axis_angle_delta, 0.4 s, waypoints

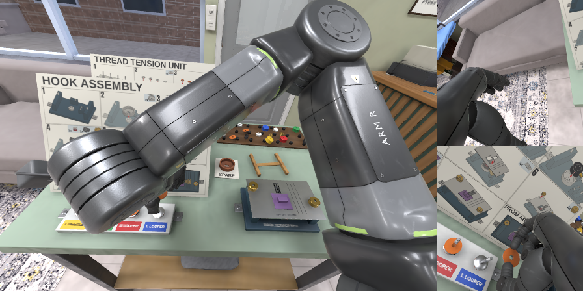R 379 -49 92, 0 -1 -100, 87 -49 0, 11, tips 17 28 106, 17 65 108, 6 44 66, -10 41 60, -22 40 54. L 419 371 312, 0 0 -100, -100 0 0, 96, tips 15 12 123, 21 -106 124, 4 -106 125, -13 -107 122, -28 -104 102. Base. Head -29 32. Camera 153 -41 416, 65 -41 -64, -48 -87 8

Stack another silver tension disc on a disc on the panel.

right position: 0.6 1.6 -2.2; rotation: 0.13 -0.05 0.99 2.1; gripper: 0.0; thumb: 0.0 0.2 -0.1; index: 0.0 -0.4 -0.1; middle: 0.0 0.0 0.0; ring: 0.0 0.0 0.0; little: 0.0 0.0 0.0
left position: 0.0 -0.1 0.0
head: 0.1 0.0
